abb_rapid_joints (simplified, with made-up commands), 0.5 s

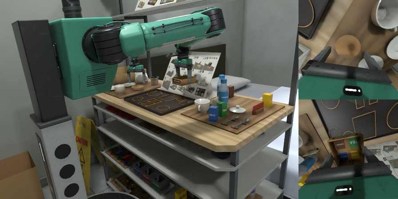R joints 98 24 -107 90 97 -76 73, 620 -80 135, 0 -1 -100, 15 99 -1, 91. L joints 74 58 -84 98 -100 83 -113, 589 362 70, 0 0 -100, -45 89 0, 110. Torso joints 688. Base. Camera -306 -942 427, 58 76 -30, 78 -63 -8
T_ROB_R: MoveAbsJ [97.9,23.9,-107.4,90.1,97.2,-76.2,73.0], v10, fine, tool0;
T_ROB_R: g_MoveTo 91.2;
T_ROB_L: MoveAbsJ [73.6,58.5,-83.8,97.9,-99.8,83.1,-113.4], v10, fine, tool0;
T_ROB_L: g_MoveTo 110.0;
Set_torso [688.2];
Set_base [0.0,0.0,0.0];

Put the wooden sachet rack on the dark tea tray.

T_ROB_R: MoveAbsJ [92.3,13.9,-109.1,87.5,93.0,-71.4,77.1], v300, fine, tool0;
T_ROB_R: g_MoveTo 81.4;
T_ROB_L: MoveAbsJ [73.8,58.5,-83.7,98.1,-99.7,83.3,-113.3], v10, fine, tool0;
Set_torso [686.5];
Set_base [0.1,0.0,0.0];
